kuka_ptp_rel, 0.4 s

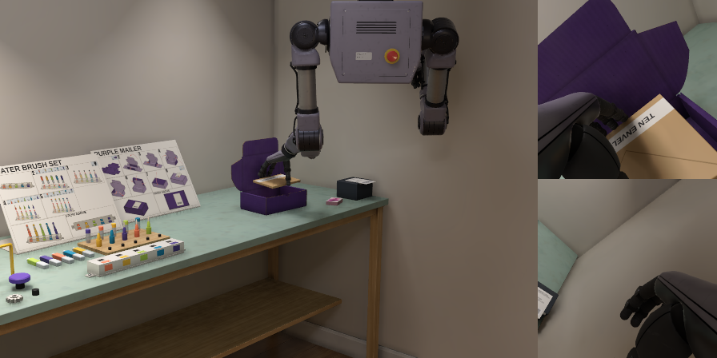R joints 24 2 132 17 -103 -29, 523 -237 495, 37 -11 -92, 78 59 23, 47, tips 15 16 124, 23 77 125, 5 78 125, -14 78 121, -35 78 109. L joints 0 -3 79 -43 -55 66, 472 334 121, 8 9 -99, -65 -75 -12, 96, tips 15 14 122, 26 -109 123, 5 -109 123, -16 -108 121, -39 -99 105. Torso joints 751. Base. Camera -2403 185 693, 98 6 -19, 6 -100 0

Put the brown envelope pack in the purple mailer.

R: PTP_REL {A1 0.06, A2 0.04, A3 -0.05, A4 0.03, A5 0.01, A6 0.01}
R: GRIP(46.4)
L: PTP_REL {A1 0.48, A2 0.27, A3 -1.53, A4 -0.25, A5 0.71, A6 0.61}
L: GRIP(93.3)
L: SET_thumb({thumb_x 0.3, thumb_y 0.0, thumb_z 1.0})
L: SET_middle({middle_x 0.0, middle_y 1.0, middle_z 1.0})
L: SET_ring({ring_x 0.0, ring_y 1.0, ring_z 0.1})
